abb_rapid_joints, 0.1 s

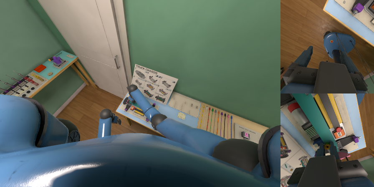R joints -39 27 60 0 -86 167, 475 107 892, 0 0 -100, -79 61 0, 20. L joints 11 -29 122 0 -93 -11, 255 250 904, 0 0 -100, 0 -100 0, 94. Torso joints 818. Base. Camera 96 7 1727, 49 5 -87, 11 -99 0
T_ROB_R: MoveAbsJ [-39.2,26.5,59.5,0.0,-86.0,166.8], vmax, fine, tool0;
T_ROB_R: g_MoveTo 20.3;
T_ROB_L: MoveAbsJ [11.1,-28.6,121.9,0.0,-93.2,-11.1], vmax, fine, tool0;
T_ROB_L: g_MoveTo 94.0;
Set_torso [818.0];
Set_base [0.0,0.0,0.0];

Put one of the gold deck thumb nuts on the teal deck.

T_ROB_R: MoveAbsJ [-39.2,26.6,59.2,0.1,-85.7,161.7], vmax, fine, tool0;
T_ROB_R: g_MoveTo 35.3;
T_ROB_L: MoveAbsJ [11.1,-28.5,121.8,0.0,-93.3,-11.1], vmax, fine, tool0;
Set_base [0.1,0.1,0.0];
